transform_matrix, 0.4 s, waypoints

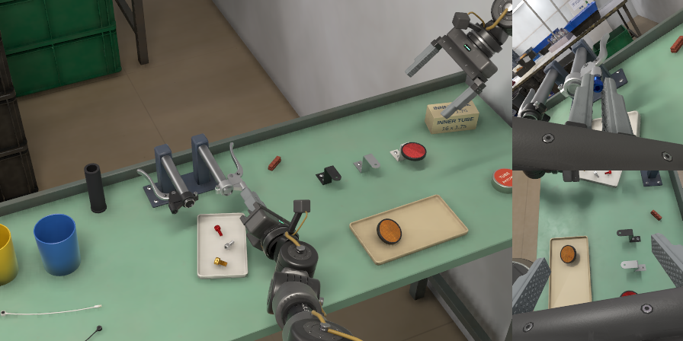R 410 -473 294, 56 48 -68, 75 -64 16, 110. L 695 -250 111, 70 -71 -5, -49 -44 -76, 10. Camera 252 867 1305, 26 -68 -68, -93 -36 0
right matrix: 0.355 0.751 0.557 0.410 0.601 -0.640 0.479 -0.473 0.716 0.165 -0.678 0.294; gripper: 0.110
left matrix: -0.514 -0.490 0.704 0.695 -0.555 -0.436 -0.709 -0.250 0.654 -0.755 -0.048 0.111; gripper: 0.010

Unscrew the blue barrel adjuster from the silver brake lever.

left matrix: -0.399 -0.589 0.703 0.694 -0.456 -0.537 -0.709 -0.250 0.795 -0.604 -0.054 0.109; gripper: 0.000
